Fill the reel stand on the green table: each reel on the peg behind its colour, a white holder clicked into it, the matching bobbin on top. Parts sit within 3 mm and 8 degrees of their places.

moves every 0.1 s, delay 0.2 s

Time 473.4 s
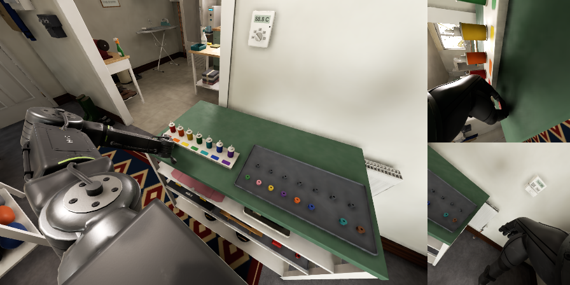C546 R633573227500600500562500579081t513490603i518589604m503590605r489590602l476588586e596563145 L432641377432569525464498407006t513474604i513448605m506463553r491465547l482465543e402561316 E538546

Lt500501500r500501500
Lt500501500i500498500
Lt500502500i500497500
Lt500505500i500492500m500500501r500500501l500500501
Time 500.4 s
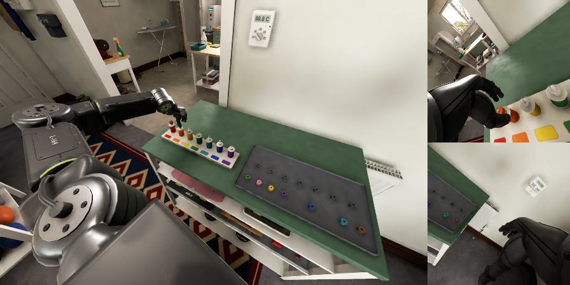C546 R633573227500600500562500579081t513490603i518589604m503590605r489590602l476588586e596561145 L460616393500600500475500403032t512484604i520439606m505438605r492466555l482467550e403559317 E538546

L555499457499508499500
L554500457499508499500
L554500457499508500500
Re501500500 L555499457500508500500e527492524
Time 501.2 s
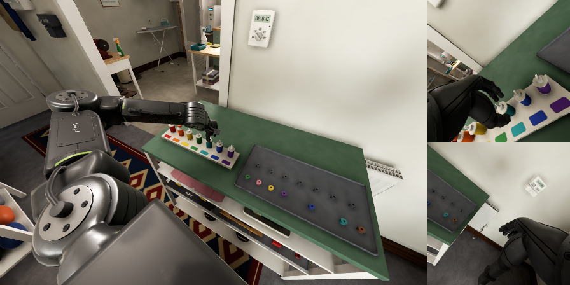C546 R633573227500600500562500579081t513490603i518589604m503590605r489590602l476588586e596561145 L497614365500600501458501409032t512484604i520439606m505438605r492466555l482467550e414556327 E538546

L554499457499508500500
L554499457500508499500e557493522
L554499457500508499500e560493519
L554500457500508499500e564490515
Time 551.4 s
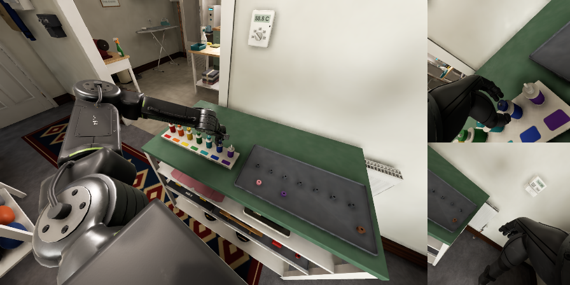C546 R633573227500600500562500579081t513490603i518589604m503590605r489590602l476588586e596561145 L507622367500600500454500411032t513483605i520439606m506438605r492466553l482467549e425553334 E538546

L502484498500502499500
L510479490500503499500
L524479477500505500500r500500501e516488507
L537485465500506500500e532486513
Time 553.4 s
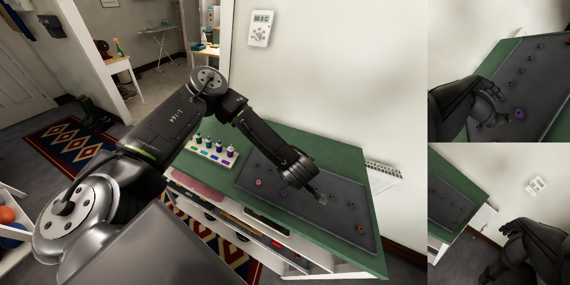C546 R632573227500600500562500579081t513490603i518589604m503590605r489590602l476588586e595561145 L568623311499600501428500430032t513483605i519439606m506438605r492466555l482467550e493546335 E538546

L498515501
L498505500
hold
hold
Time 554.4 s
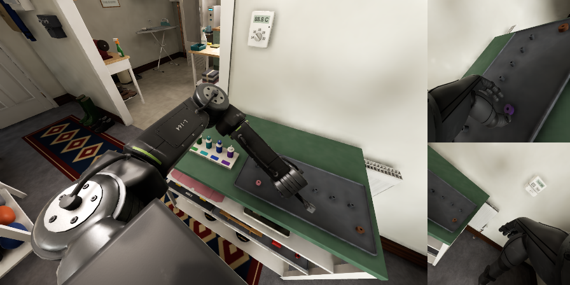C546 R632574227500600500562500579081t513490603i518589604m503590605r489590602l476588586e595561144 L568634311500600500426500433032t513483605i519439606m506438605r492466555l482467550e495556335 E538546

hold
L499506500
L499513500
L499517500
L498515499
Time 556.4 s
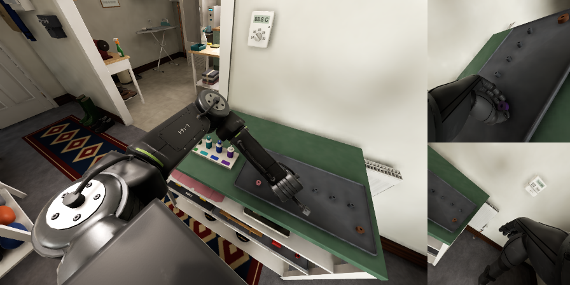C546 R632574227500600500562500579081t513490603i518589604m503590605r489590602l476588586e595561145 L568640311500600501426500433016t513477605i520449606m506446606r492466555l482467550e495561334 E538546

Lt501494498i500506498m499501499
Lt501487497i499508498m499501498r500500499l500500499
Lt501489498i499507499r500500497l500500498
Lt501489498m500502499
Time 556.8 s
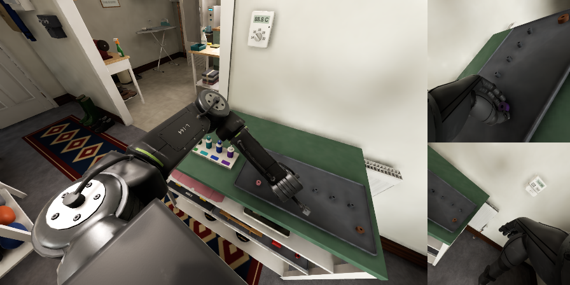C546 R632574227500600500562500579081t513490603i518589604m503590605r489590602l476588586e595561145 L568639311500600501426500433015t513478605i520449605m506451606r492466555l482467550e495561334 E538546

L498494500i499507498m500504499l501500498
L498484500500499500500r500500498l501500498
Re501500500 L499469500500497500500r500500498e498480501
L499455499500496500500r500500498l500500498e497470501
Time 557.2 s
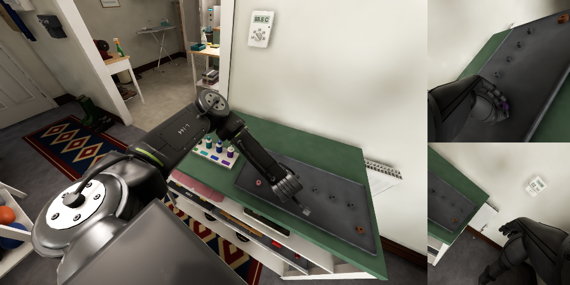C546 R632574227500600500562500579081t513490603i518589604m503590605r489590602l476588586e595561145 L568639311500600500426500433013t512475605i520450606m505449605r492466553l482467548e495561334 E538546

L495447503500495500500t501489497i498507498m500504498r500500498l500500498e492466502
L486447512500494500500t501488497r500500498e481464505
L475457524500493500500t501487496i498508497m500505498r500500498l500499498e470461507
L463473536499493500500t502487496e458469510
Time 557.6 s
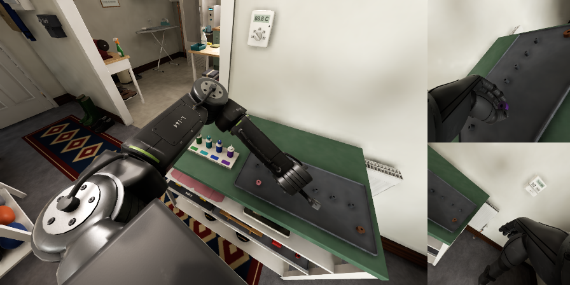C546 R632573227500600500562500579081t513490603i518589604m503590605r489590602l476588586e595561145 L568626311500600501429501430012t512475605i521451606m505449605r492466550l482467546e493552335 E538546

L454487543499494500500r499499498e449479511
L450495547499494501500e441496513
L449498548500494501500
L449499548500493501500
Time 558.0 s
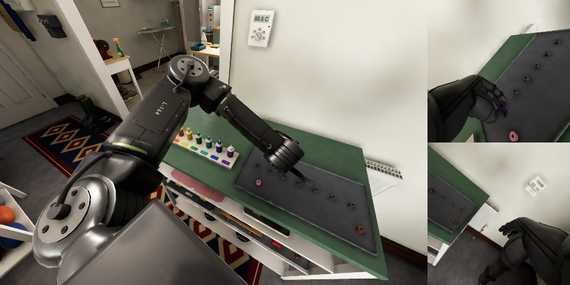C546 R632573227500600500562500579081t513490603i518589604m503590605r489590602l476588586e595561145 L558614322501600500434500425012t512475605i521451606m505449605r492466548l482466544e480541338 E538546

L449500548501493500500
L449500548501493500500e441506498
L451500547500494500500t502488497i497509497r500499499l500499499e446504494
L453500545500494500500e451507492
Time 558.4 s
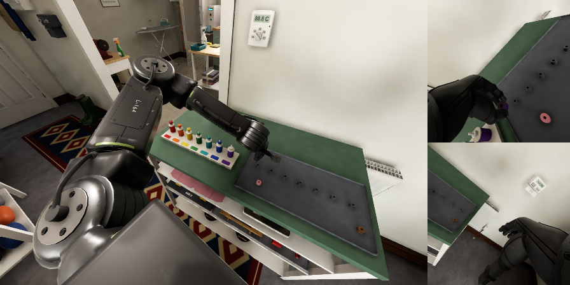C546 R633573227500600500562500579081t513490603i518589604m503590605r489590602l476588586e595561144 L541614339500600500440500420012t512475605i521451606m505449605r491465548l482466544e459542341 E538546

L460502538500495501500e459510492
L468505530500495501500
L479505519
hold
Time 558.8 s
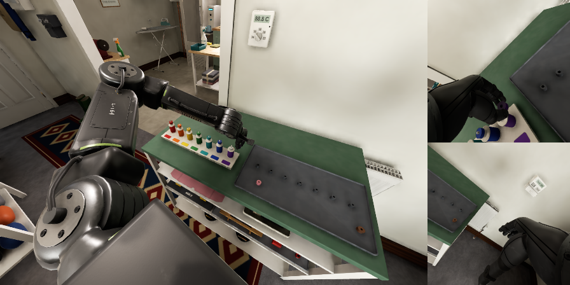C546 R633573227500600500562500579081t513490603i518589604m503590605r489590602l476588586e595561144 L525614354501600500446500416012t512475605i520451606m505450605r491465547l482465543e440545339 E538546

hold
L499500500501500500500
L499500499
hold
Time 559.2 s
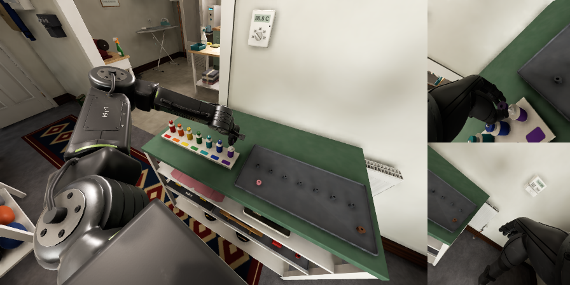C546 R633573227500600500562500579081t513490603i518589604m503590605r489590602l476588586e596561145 L520615359500600500448500415012t512476605i520451606m505450605r491464547l482465543e436547338 E538546

hold
L500501499
L500502499
hold
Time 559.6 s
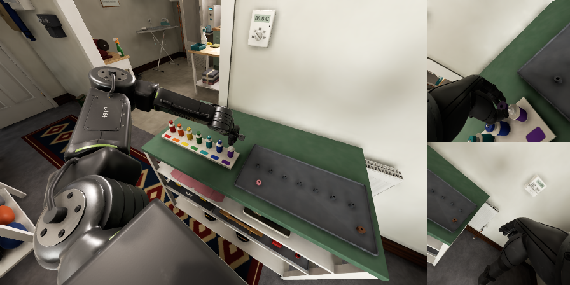C546 R633573227500600500562500579081t513490603i518589604m503590605r489590602l476588586e596561145 L520616359500600500448500415012t512476605i520451606m505450605r491464547l482465543e436547338 E538546

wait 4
L499500499
hold
hold
L500500499m500503499r500499500
L500501499
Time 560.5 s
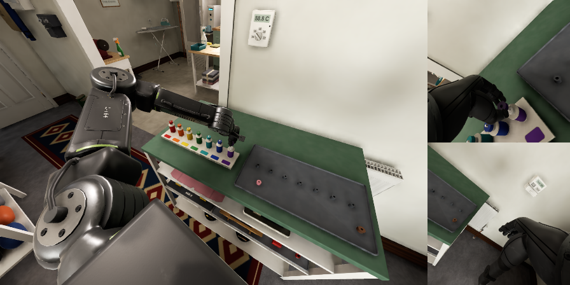C546 R633573227500600500562500579081t513490603i518589604m503590605r489590602l476588586e596561145 L520616359500600500448500415012t512476605i520451606m505450605r491464547l482465543e436547338 E538546

L500503499
L499506499
L499510499
L499512499
L499512500
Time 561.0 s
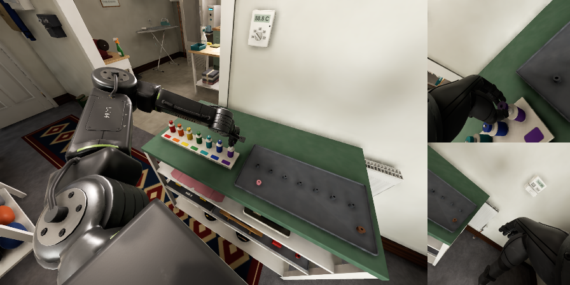C546 R633573227500600500562500579081t513490603i518589604m503590605r489590602l476588586e596561145 L521617359500600500448500415012t512475605i520451606m505450606r492464547l482465543e436548338 E538546

L499510500
hold
L499503499
hold
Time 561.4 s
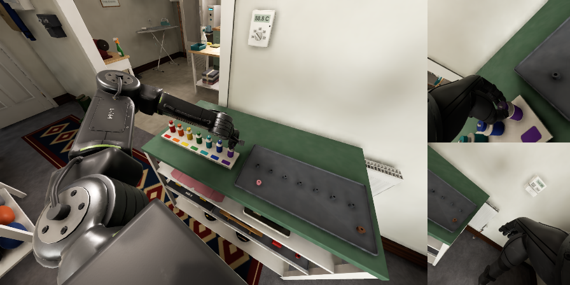C546 R633573227500600500562500579081t513490603i518589604m503590605r489590602l476588586e596561145 L520621359500600500448500415012t512476605i520451606m505450605r492464547l482465543e437549339 E538546

hold
Lt502491498i499507498
Lt501497499i500502499m500501499
Lt500501500i500499500m500499500
L499502500t500501500i500498500m500498500
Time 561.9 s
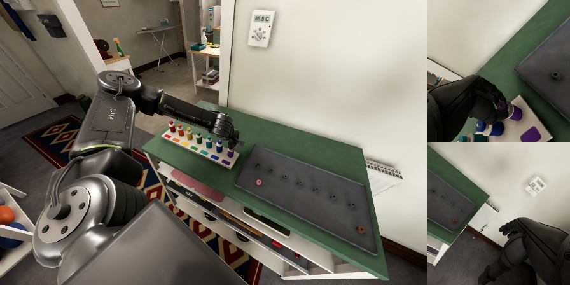C546 R633573227500600500562500579081t513490603i518589604m503590605r489590602l476588586e596561145 L521622359500600500448500415012t512476605i520451606m505450605r492464547l482465543e438550339 E538546

Lt500502500i499498500m500498500
Lt500502500i499497500m500497500
Lt500505499i500493499m500494500r500501501l500501501
Lt501509499i500487499m500489500
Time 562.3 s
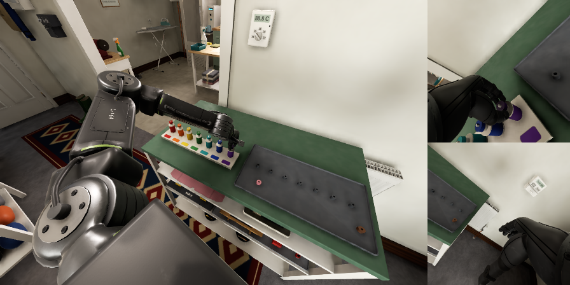C546 R633573227500600500562500579081t513490603i518589604m503590605r489590602l476588586e596561145 L521622359500600500448500415017t512478605i520449606m505448605r492464547l482465543e438550339 E538546

Lt501513499i500484499m500486500r500502505l500502504
Lt501516500i500482500m500483500r500501503
Lt500517500i500483500m500483500r500502504
Lt500513500i500486500m500486500r500500504l501500504
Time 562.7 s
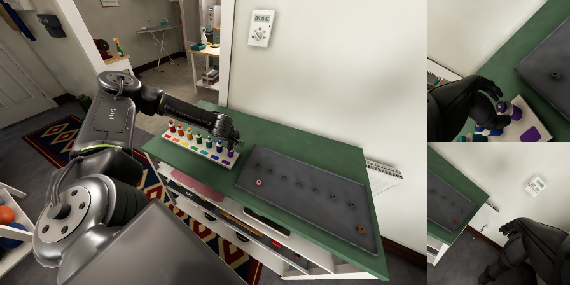C546 R633573227500600500562500579081t513490603i518589604m503590605r489590602l476588586e596561145 L521622359500600500448500415035t512486604i520437605m505438605r492465548l482466544e438550339 E538546

Lt500507500r500500504
hold
hold
L499499499r500500501
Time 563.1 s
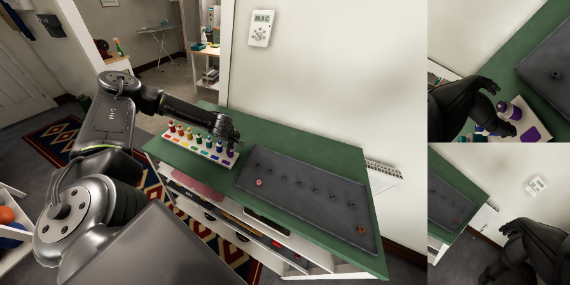C546 R633573227500600500562500579081t513490603i518589604m503590605r489590602l476588586e596561145 L521622359500600500448500415071t512503604i520418605m505419605r492466555l482467550e438550339 E538546

L499497499
L498489499
L498478497
L494464490
L490454481
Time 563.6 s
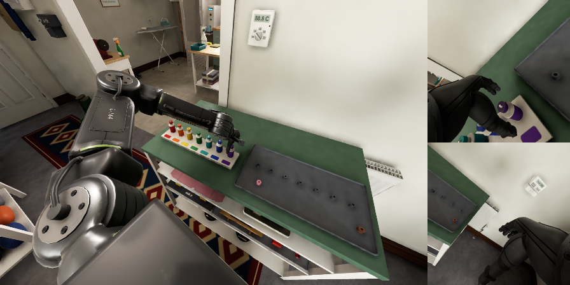C546 R633573227500600500562500579081t513490603i518589604m503590605r489590602l476588586e595561144 L520620359500600500448500415072t512503604i520418605m505419605r492466555l482467550e437549339 E538546

L485450473
L483452470
L485461473
L488471479
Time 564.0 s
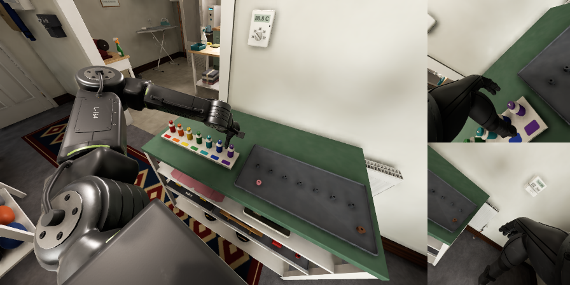C546 R633573227500600500562500579081t513490603i518589604m503590605r489590602l476588586e596561145 L517605353500600501448501414072t513503604i520418605m505419605r492466555l482467550e431546336 E538546

L493483487
hold
hold
hold
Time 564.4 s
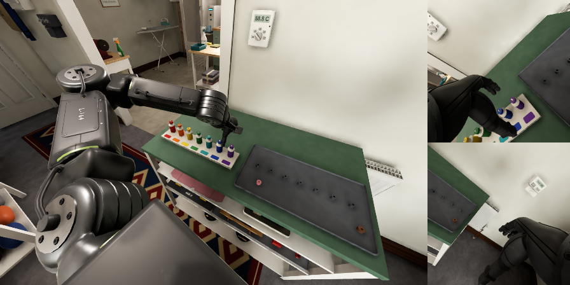C546 R633573227500600500562500579081t513490603i518589604m503590605r489590602l476588586e596561145 L514596346500600501448501414072t513503604i520418605m505419605r492466555l482467550e426544333 E538546

L492502506500499500500t500497500i500504500m500503500
L484506514500497500500t500491500i500509500m500508500
L472511525500495500500t500488500i500513500m500512500
L463514533500494500500t500488500i500512500m500512500
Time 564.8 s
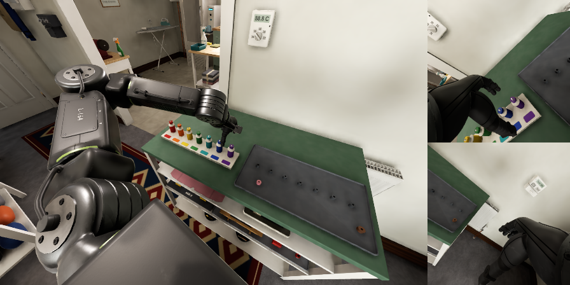C546 R633573227500600500562500579081t513490603i518589604m503590605r489590602l476588586e596561145 L513596346500600500448500414071t513503604i520419605m505419605r492466555l482467550e425544333 E538546

L456516539500493500500t500488500i500512500m500512500
L453518542500493500500t500498500i500501500m500501500
L452518544500492500500t500493500i500503500m500503500r500500498l500500499
L451519544501492500500t500499500i500503500m500503500r500501500l500501500
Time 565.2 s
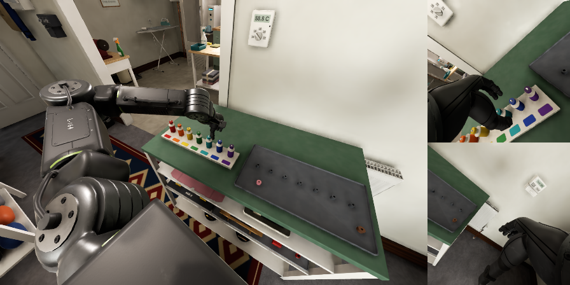C546 R633573227500600500562500579081t513490603i518589604m503590605r489590602l476588586e596561145 L500601359500600500455500411039t513487605i520435605m505435605r492466556l482467550e416550328 E538546

L452518544501492500500t500496500m500505500r500500501
L452518543501492500500i500502500m500502500r500500501l500500501
L454518542501492500500t500492499i500503500m500503499r500499499l500499499
L458518538501493500500t500499500i500501500m500501500r500500499l500499500
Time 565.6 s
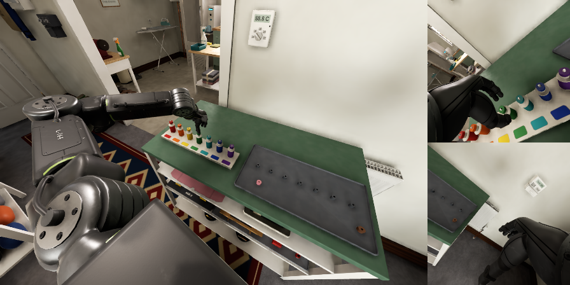C546 R633573227500600500562500579081t513490603i518589604m503590605r489590602l476588586e596561145 L484608374500600500463500407034t513485605i520438605m505438605r492466556l482468550e407556321 E538546

L466516531501494501500i501500500r499500500
L475513522501496501500i500499500r500500501
L486508512i500499500
L494503505500499500500
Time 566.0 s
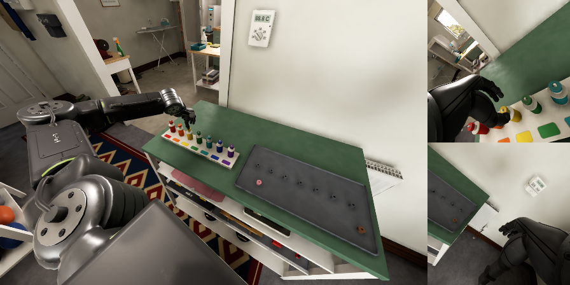C546 R633573227500600500562500579081t513490603i518589604m503590605r489590602l476588586e596561145 L471614387500600500471500404030t513482604i520439605m505439605r491466555l482467550e405558318 E538546

L499500500500499500500
L500499499
hold
L500500499
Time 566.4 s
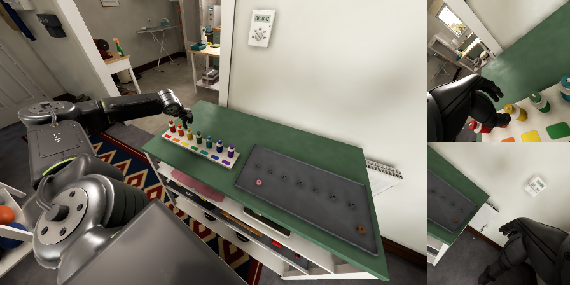C546 R633573227500600500562500579081t513490603i518589604m503590605r489590602l476588586e596561145 L468615389500600500472500404031t513483605i520438605m505439605r492466556l482467550e405558319 E538546

L500506500
L500512500
L499516500
L499514499
L499509499
